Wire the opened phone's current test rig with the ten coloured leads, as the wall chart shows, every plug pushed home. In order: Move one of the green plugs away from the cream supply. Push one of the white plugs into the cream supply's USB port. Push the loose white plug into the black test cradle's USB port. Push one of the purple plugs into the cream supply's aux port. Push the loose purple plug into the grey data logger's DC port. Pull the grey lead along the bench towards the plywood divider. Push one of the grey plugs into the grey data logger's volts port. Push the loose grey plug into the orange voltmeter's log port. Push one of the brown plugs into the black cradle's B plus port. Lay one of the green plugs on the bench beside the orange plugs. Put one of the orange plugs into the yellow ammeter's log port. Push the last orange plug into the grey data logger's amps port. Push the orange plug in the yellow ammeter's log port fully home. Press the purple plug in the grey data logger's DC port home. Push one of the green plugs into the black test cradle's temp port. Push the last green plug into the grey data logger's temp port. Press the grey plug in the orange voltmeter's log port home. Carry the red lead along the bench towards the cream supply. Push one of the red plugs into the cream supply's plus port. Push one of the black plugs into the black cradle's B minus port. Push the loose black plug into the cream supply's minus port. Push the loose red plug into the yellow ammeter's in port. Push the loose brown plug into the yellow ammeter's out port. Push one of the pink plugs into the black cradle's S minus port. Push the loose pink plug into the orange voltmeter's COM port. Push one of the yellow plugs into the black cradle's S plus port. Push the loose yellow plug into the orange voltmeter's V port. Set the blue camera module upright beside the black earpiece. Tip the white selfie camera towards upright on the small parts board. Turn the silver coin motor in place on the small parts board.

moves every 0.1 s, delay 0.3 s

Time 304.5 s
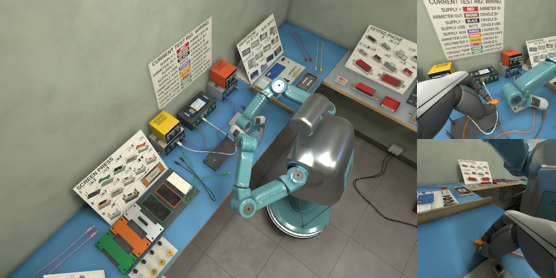C558 R581866513503576564600500495002t516533625i516557626m507544575e602803522 L546808448537582544576500435000t517465624i516443625m507455562e542814353

Rt501520493i503482492
Rt501520492i503482492m500500497
Rt500514495i502487495m500500497
Rt500512496i502489496m500500497
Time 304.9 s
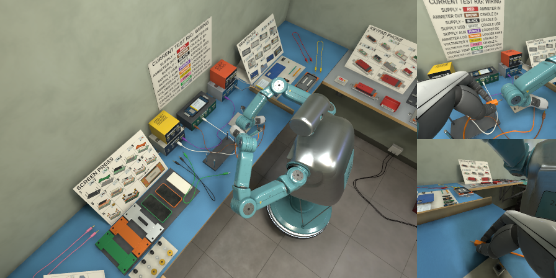C558 R581866513503576564600500495000t516534625i516555626m507544573e602803522 L546808448537582544576500435000t517465624i516443625m507455562e542814353

Rt499509498i501492497m500500497
Rm500500497 L500499500t500492498
R501496500499500500500m500500497 L499495498501499499500
R502491499498500500500t500511497i502489496m500500497 L497489495503498497500
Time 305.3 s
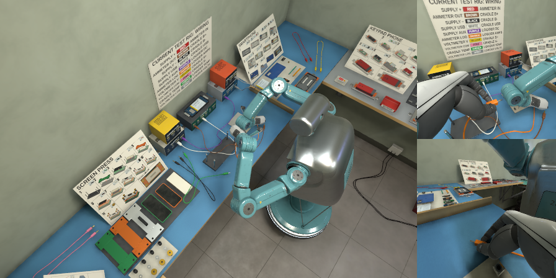C558 R581866513503576564600500495000t516535624i516556626m507544569e602803522 L547808448537582544576500435000t517465624i516443625m507455562e542814353

R502485499498501500500t500509497i501491497m500500497e506484500 L495479490505497496500
R502481499497500500500t501509497m500500497e507479498 L493470485508496494500
R501478500496497500500m500501498e508481501 L490462482510494493500
R501477502496493500500m500501498e510480504 L489456479511493492500
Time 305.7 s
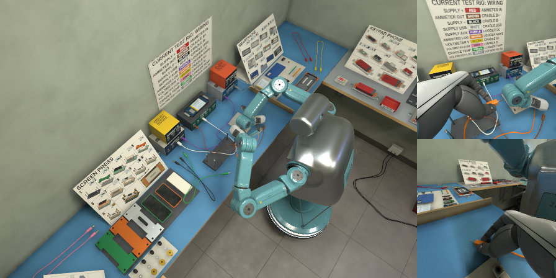C558 R582863512504578563600500494000t516535625i516556626m507544565e603800522 L545803446539579548578500437001t517465624i516443625m507455562e543814352

R502475504495487500500e515476505 L488452477512492491500
R503473505494481500500e518473506 L488450475513491491500
R503472507493476499500e523468505 L487451476514491492500
R503470508493474498500e526469507 L488451476514490493500t499491498
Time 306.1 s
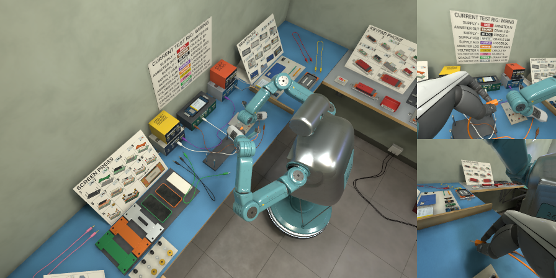C558 R582854513499581559600500502001t516535624i516556626m507545563e608791523 L542787439542567561583500444001t517465624i516443625m507455562e545811348

R503471508493472497500e526477512 L489455476513490494500t500490497i502510497
R502473510494471496500i502490496e527483517 L489460478512489494500i502509497
R501476510495473497500e529480512 L490467482510489496500t500492497i501508497
R501478509496476497500i502491497e528482510 L492474484508489497500
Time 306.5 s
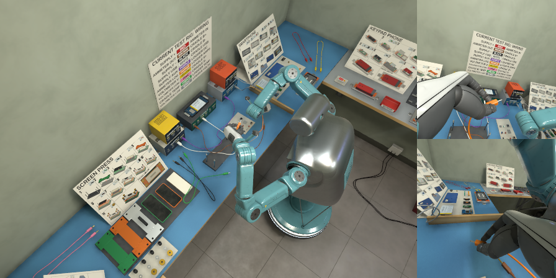C558 R583842515482587546593500536001t516535624i516556626m507545563e618779527 L536766429539549578590500456000t516465625i516443625m507455562e547807347

R499483509497480497500e523489511 L493485489505490499500
R498489509498485498500 L492493494503490500500
R499494505500491499500i501491497 L495498498501494500500t501491498
hold
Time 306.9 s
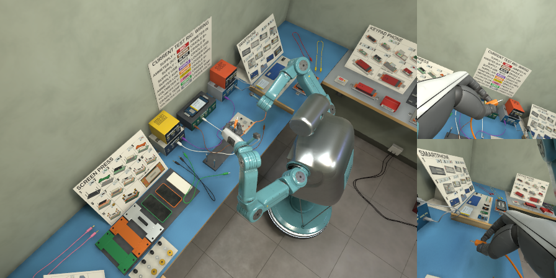C558 R583832518471591531573500569001t516535624i517556626m507545563e629772532 L532752422528535589595500470001t516465624i516443625m507455562e548804346

R500500500
hold
L500500500
hold
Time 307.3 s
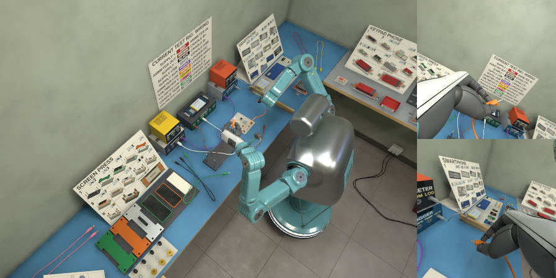C558 R583830520469591527564499576001t516535624i516556626m507545563e631772533 L530751421522534592597500477000t516465625i516443625m507455562e549804346

hold
R497499505500498501500 L489501507500495500500
R493497511500495501500 L476501514499490500500
R488497517500494501500 L466502523499487500500
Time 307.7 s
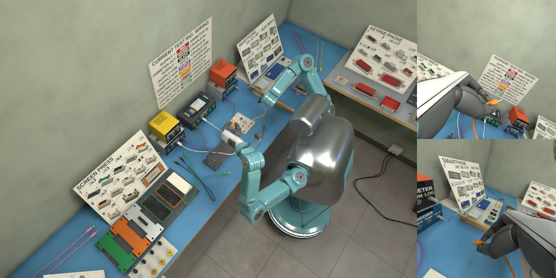C558 R583830520469591527565499576001t516535624i516556626m507545562e631772533 L530751421522534591597500477000t516465625i516443625m507455562e549804346

R484497519501494502500 L460502529499487500500t501491497i502509497
R481498521502494502500 L454503534499486500500t501489496i502511496
R479498523502495503500t502510497i501490497 L451503537498486500500t501487496i502512496e489488530
R478499524502496504500 L450503538498486500500t501485495i502514495e490487533
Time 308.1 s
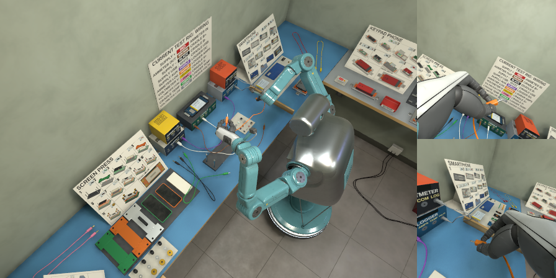C558 R579829525466591525560500580001t516535624i516556626m507545562e633774537 L519752428509535593600500491000t516464625i516443625m507455562e545801352

R478499523502496504500t502512496i502488496 L451503537498485500500t501484494i502516494e491488536
R479499522502496504500t501514496i502487495 L455504535498485500500t501482494i503518493e493488537
R481499520502497504500t501515495i503485494 L460505531498486500500
R483499517503498504500t501517494i503483493 L469505523498487500500
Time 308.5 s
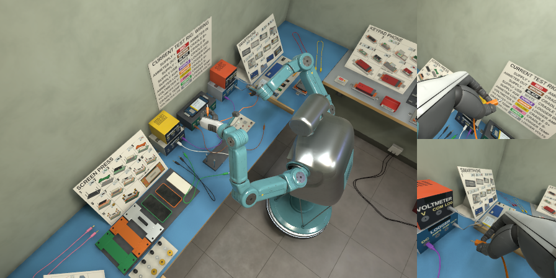C558 R570829535461589525554500584001t517535625i516556626m507545562e633776540 L498753443491538592599499510000t516464624i516443625m507455562e541796366

R486500513503499504500t501515495i503485494 L477506515498487500500
R490504509502500504500t500510497i501491497 L485511507497487499500
R492510506502502504500t500509497i501492497 L490519503495488499500t502485494i503515494
R493517504503503505500 L492529500494489498500t501491497i502510497
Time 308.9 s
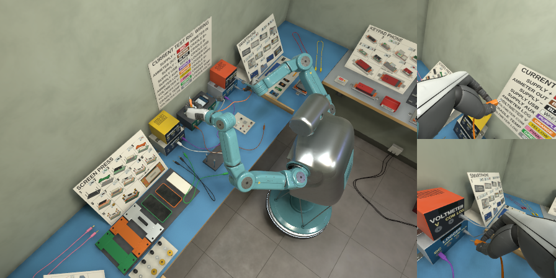C558 R562828543456586526551500586000t517535624i516555626m507545562e632779541 L482756455474542587596500529000t516464625i516444625m507455562e540792379

R493523502503504505500 L492539499493489496500t500492497i501508497
R494528502503505505500 L493547499491490495500
R495530502503506504500e484512496 L494552499491490494500
R494531502503505503500e484512495 L494554499491490494500
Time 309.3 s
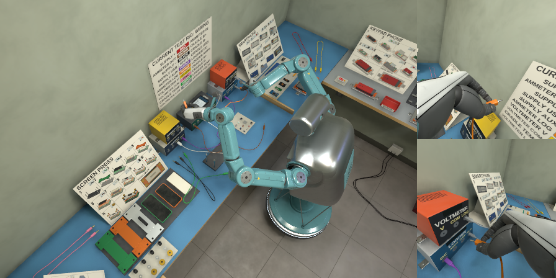C558 R558833546451582531553500585001t517535624i516556626m507545562e629782541 L477766456461549578589500545000t516464624i517443626m507455562e539794381

R493529502502505503500 L494555500491491494500
R492526504501504502500 L494553501492492494500
R491522507501503501500 L495550501493492494500
R488520510500503501500 L497543503494492495500
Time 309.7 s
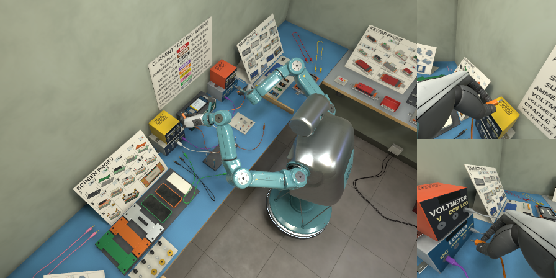C558 R555846547450578538560499580001t517535624i516556626m507545562e622788540 L474788455454561565582500558000t516464624i516443625m507455562e536800381

R485518512500503501500t499508498 L498538505495493496500
R486515510 L499536507496493496500
R490511508 L500535508496493496500
R495505504500500500500 L501533510496493496500
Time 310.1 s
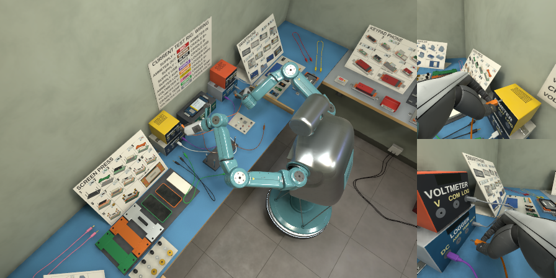C558 R551855550450576541564500577001t517535624i516556626m507545562e617794539 L472808455452570553574500567000t516464624i516443625m507455562e534806384

Rt500509497 L502532511497493496500
R500500500 L502528511498494497500
L502524510498495498500
L502517507498497499500
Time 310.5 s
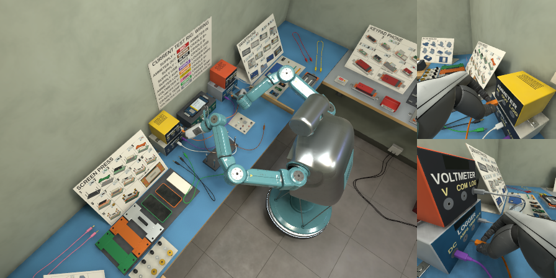C558 R547859553451576542565500576001t517534625i516556626m507545562e615797538 L472823459452576544567500574000t516464624i516443625m507455562e533810391

L501512504499498499500
L501506503
hold
L500500500
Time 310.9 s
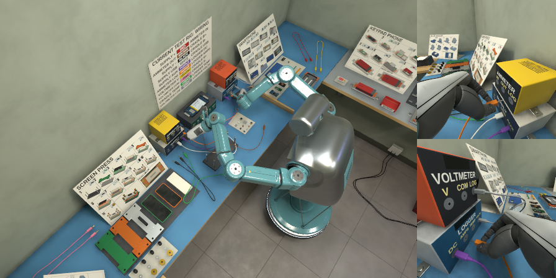C558 R547859553451576542565500576001t517535624i516556626m507545562e615797538 L473832462451578539562500578000t516464624i516443625m507455562e533813396

hold
hold
R498500503
R496500506
R496500506
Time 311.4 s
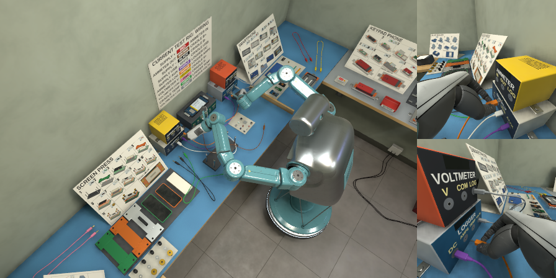C558 R547859553451576542565500576001t517535624i516556626m507545562e615797538 L473833462451578539562500578000t516464624i516443625m507455562e533813396

R496500504
R497500502
R497500502
R496500503
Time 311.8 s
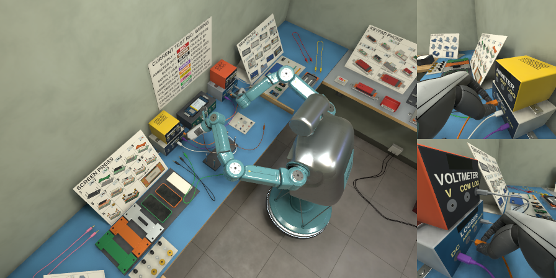C558 R545859556451576542565500576001t517535624i516556626m507545562e615797538 L473833462451578539562500578000t516464624i516443625m507455562e533813396

R496500503
hold
hold
Rt501510497i502489496
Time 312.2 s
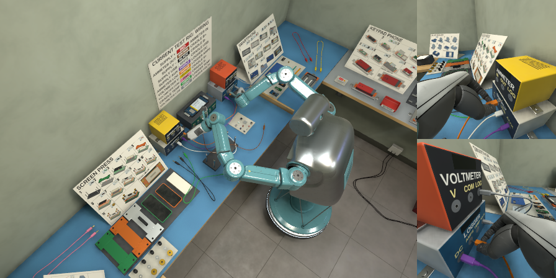C558 R544859556451576542565500576001t516535624i516556626m507545562e614798538 L473833462451578539562500578000t516464624i516443625m507455562e533813396

Rt501512496i502487495
Rt501515495i503485494
R499500500t501517494i503483493
R498501500t501519493i503482492
hold
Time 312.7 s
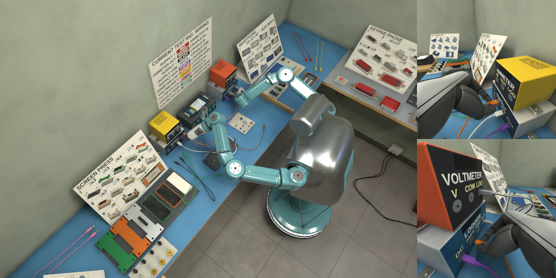C558 R544859556451576542565500576000t516535624i516555625m507545562e614798538 L473833462451578539562500578000t516464624i516443625m507455562e533813396

R498500500t502518494
Lt501492498
hold
hold
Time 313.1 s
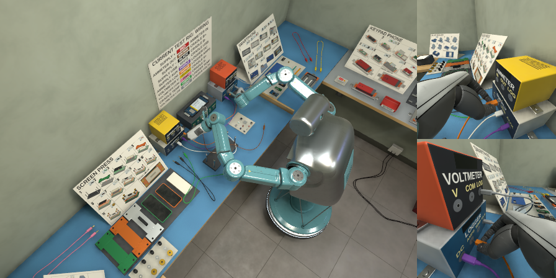C558 R544859556451576542565500576000t516535624i516555625m507545562e614798538 L473833462451578539562500578000t515464624i516443625m507455562e533813396

R496501502t503526489i505474487
R494501504t503529487i506471485
R493501505t503530487e499509503
R493501506e498510503
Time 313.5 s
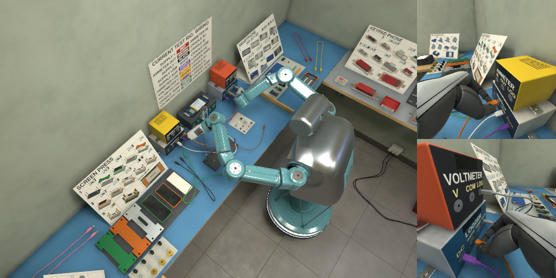C558 R544859556451576542565500576000t516535624i516555625m507545562e613799538 L473833462451578539562500578001t516465625i516443625m507455562e533813396

R492501507t504529487i506470484e497508501
R491501507
R492502506
hold
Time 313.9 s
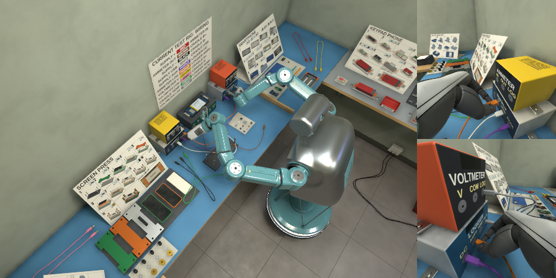C558 R542859558451577542565500576000t514536624i516556625m507545562e613801538 L473833462451578539562500578001t516465625i516443625m507455562e533813396

hold
hold
Rt508529487 L494502504
L489503507
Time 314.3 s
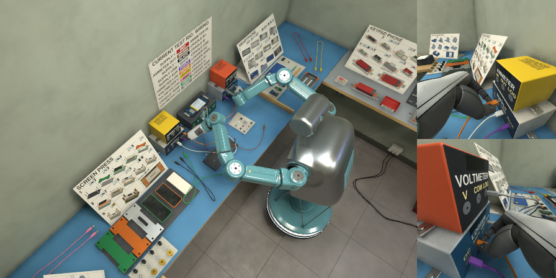C558 R541859559451577542565500576000t513537624i516556625m507545562e613802538 L473833462451578539562500578001t516465625i516443625m507455562e533813396

L489503508
L493502506
L495501504
L496501504
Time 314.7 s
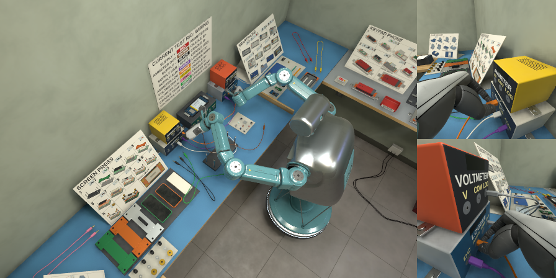C558 R541859559451577542565500576000t513537624i516556625m507545562e613802538 L470834464451578539562500578001t516465625i516443625m507455562e534813399

Rt509529487i506470485 L496501504
L495501503
L495501503
L496501504
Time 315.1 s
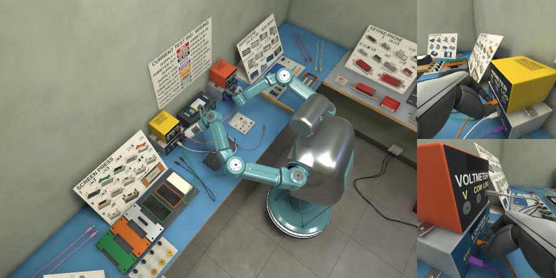C558 R541859558451577542565500576000t514537624i516556626m507545562e613802538 L469834466451578539562500578001t516465625i516443625m507455562e534813401

L497501503
hold
Lt502489497i502510497
Lt502487496i502511496
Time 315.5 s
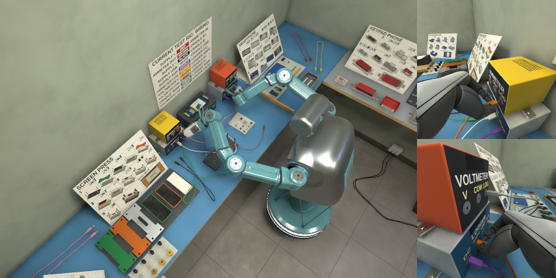C558 R541859558451577542565500576000t514537624i516556626m507545562e613802538 L468834466451578539562500579000t516465625i516443625m507455562e534813403

Rt510529486 Lt502485495i502514495
L499501502499502500500t503484494i503516493
L499501502499504499500t502482494i503518493
L499501502
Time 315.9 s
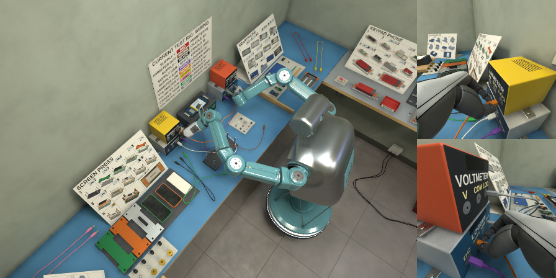C558 R541859558451577542565500576000t514537624i516556626m507545562e613802538 L468834466451578539562500579000t516464624i516443625m507455562e534813403

hold
Lt502485494i503516493
Lt502483493i504518492
Rt510528487
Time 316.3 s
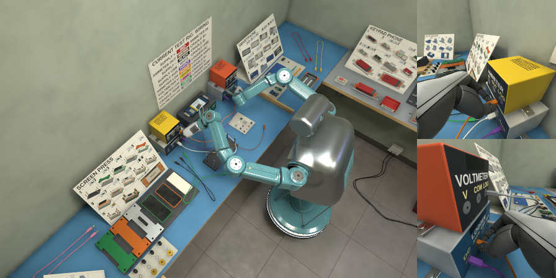C558 R541859558451577542565500576000t514537624i516556626m507545562e612802538 L468833467453579540564500576000t516463624i516443625m507455562e534813402

hold
Lt501483494
hold
Lt501480492i499522490
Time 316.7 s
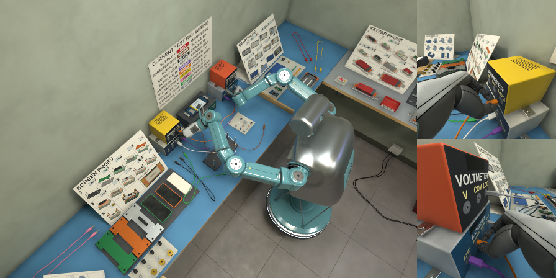C558 R541859558451577542565500576000t515537624i516556626m507545562e612802538 L468833466453579539564500577000t517463624i521443625m507455562e534813402

L498501505t503472487i501528485
L496502507t503471487i501529485
L495502508i503529485
L494502508
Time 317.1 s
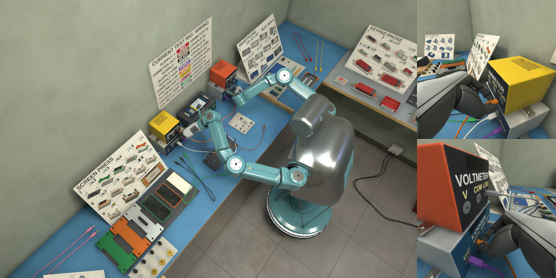C558 R541859558451577542565500576000t515537624i516556626m507545562e613802538 L467833466453579539564500577000t517463624i519443625m507455562e534813402

L493502508
L493502509
Lt507472487
hold
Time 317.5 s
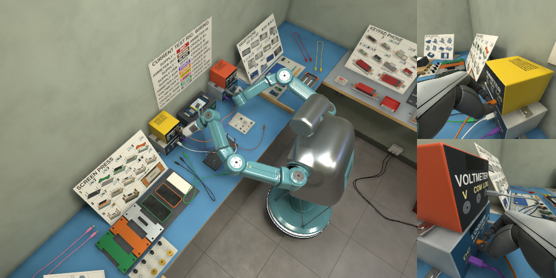C558 R541859558451577542565500576000t515537624i516556626m507545562e612802538 L466833468453579539564500577000t514463624i516443625m507455562e535812404

hold
L498503507
Rt511528487 L499503508
L498503509
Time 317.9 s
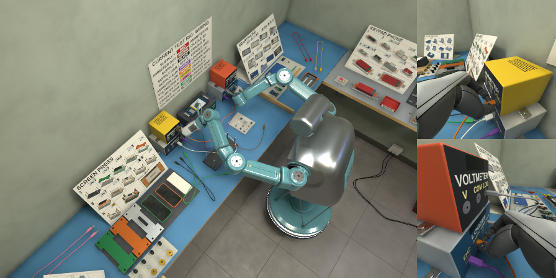C558 R541859558451577542565500576000t515537624i516556626m507545562e612802538 L466833468453579539564500577000t513462624i516443625m507455562e535812405

L498503510
L497502510t505472487
hold
L497503509
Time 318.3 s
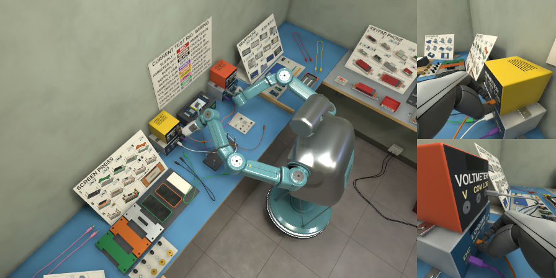C558 R541859558451577542565500576000t516537624i516556626m507545562e612802538 L466833468453579539563500577000t513461623i516442625m507455562e535812406

hold
hold
L499503509
L500503509
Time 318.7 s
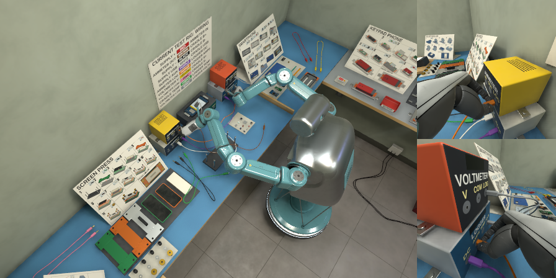C558 R541859558451577542565500576000t517537624i516556626m507545562e612802538 L466833469452579539563500577000t511461623i516442626m507455562e535812406

L500503510
L499503511
L498503511
Rt508527487i507470484
hold
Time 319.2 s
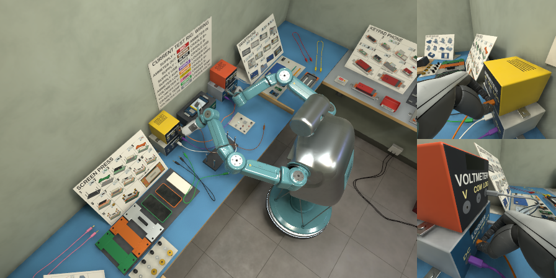C558 R541859558451577542565500576000t517537624i516556626m507545562e612802538 L466833469452579539563500577000t511460623i516441626m507455562e535812407

hold
L500503509t504486495i503517494
L501503508t501500500i500501500
L501503507t500501500i500499500
Lt500503500
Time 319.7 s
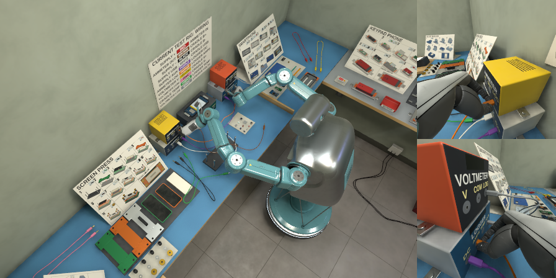C558 R541859558451577542565500576000t517537624i516556626m507545562e612802538 L466833469452579539563500577000t510460623i515440626m507455562e535812407

L501503501t500504500i501502499
L501502497t500504500i501502498
L501502494t502508501i500499498m500501504
L501501493t503508501
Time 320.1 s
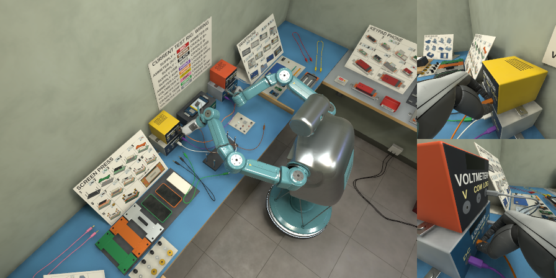C558 R541859559451577542565500576000t517536624i516556626m507545562e613802538 L466833470453579539564500577001t510461623i515434627m507455562e535812406

L500501495t503507501m500501508
Lt503504501i500501500m500500505
hold
Lm500500502
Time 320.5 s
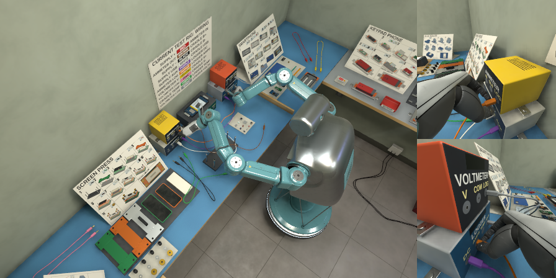C558 R541859559451577542565500576000t517536624i516556626m507545562e613802538 L467833468453579540565500576009t513469624i515433625m507456566e534812403

Lm500500502
hold
L499503501m499500502
L498503502m499500502
Rt507527488i507470484
Lm500500502
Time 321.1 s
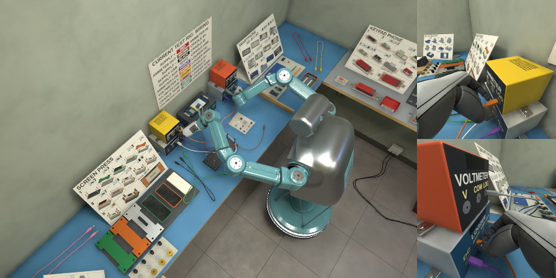C558 R541859559451577542565500576000t517536624i516556626m507545562e613802538 L467833467453579540565500576011t515472624i515435625m507456572e534812403

hold
hold
Lt500495500i500504500
hold
Lt500495500
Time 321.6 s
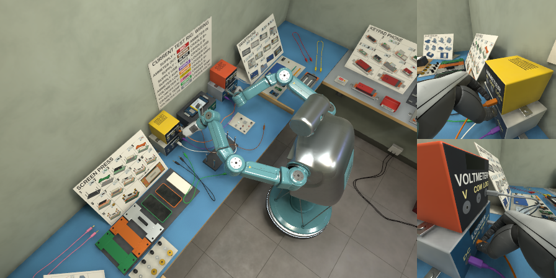C558 R541859559451577542565500576000t517536624i516556626m507545562e613802538 L467834468453579540565500576011t515472624i515435625m506457574e534813403

Lt500496500i500504500
Lt500496500i500504500
Lt500496500i500504500
Lt500496500i500499500
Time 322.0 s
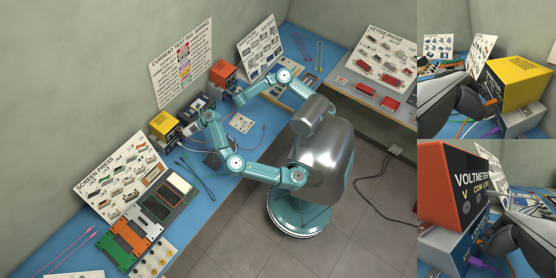C558 R541859559451577542565500576000t517536624i516556626m507545562e613802538 L467834468453579540565500576004t515466624i515438625m506457574e534813403

Lt500499500i500501500
Lt501490496i502511496m500500498
Lt502481492i504522491m500500497
Lt503475488i505527487m500500497
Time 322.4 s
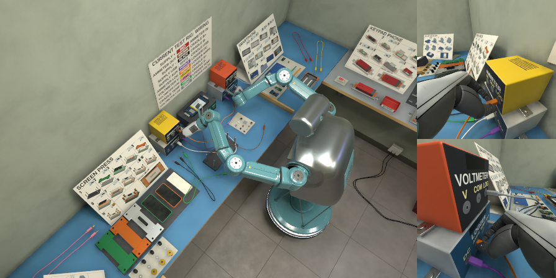C558 R541859559451577542565500576000t517536624i516556626m507545562e613802538 L467834468453579540565500576000t515463625i515439626m506456575e534813403

Li505526488m500500497
Lt503476489m500500497
Lm500500497
Lm500500497
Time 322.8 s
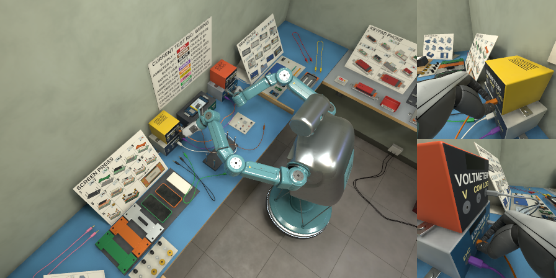C558 R541859559451577542565500576000t517536624i516556626m507545562e613802538 L467834467453579540564500576000t515461623i516442625m506456571e534813403

hold
Rt506527488i507469483 Lm500500497
hold
L499501502
L497501504m500500497
L496501505
L495502507
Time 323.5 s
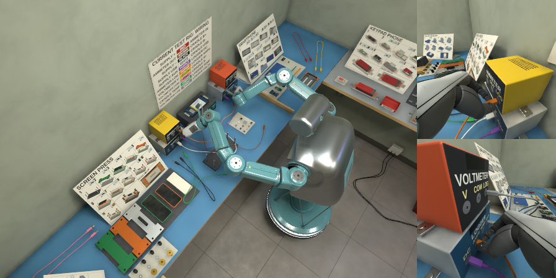C558 R541859559451577542565500576000t517536624i516556626m507545562e613802538 L467834468453579540565500576000t515461623i516442625m506456566e534813403

L494502508t504477490m500499498
L494502510
L494502509
hold
